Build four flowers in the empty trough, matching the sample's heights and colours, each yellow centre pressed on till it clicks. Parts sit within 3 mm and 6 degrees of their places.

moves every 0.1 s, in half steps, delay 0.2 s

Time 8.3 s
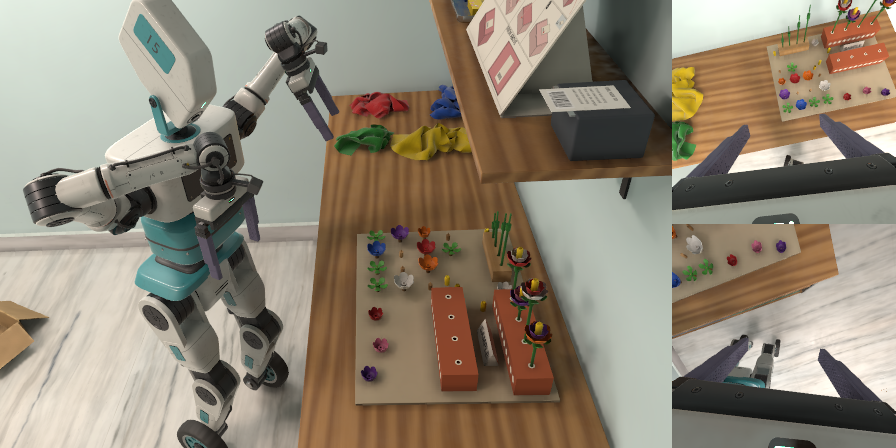C537 R427707492500600500449500414128e357646470 L483689599540591495487500401128e460651675

L501500498 B512499426
B512499422
R498500499 B512499419
B512499418
B513499418
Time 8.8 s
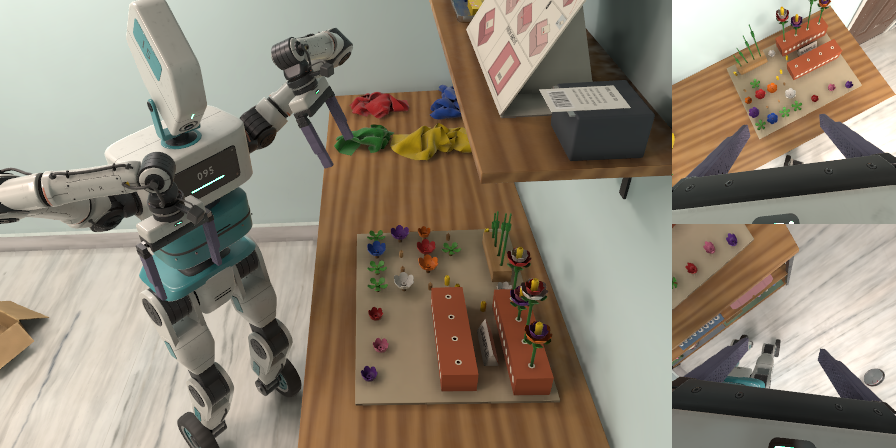C537 R403707477500600500427500431128e331646474 L487689563537591484460500408128e485651644

B513499418
B513499418
B512499420
B512499423
B511499426
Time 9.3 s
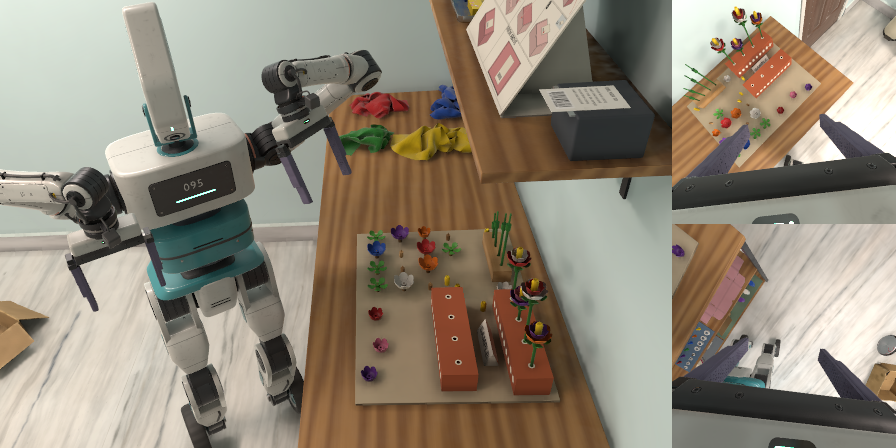C537 R372707468500600500410500457128e303646488 L479689525531591473434500425128e503651602

B511499430
B510500435
B509500440
R502500501 B508500445
B508499452
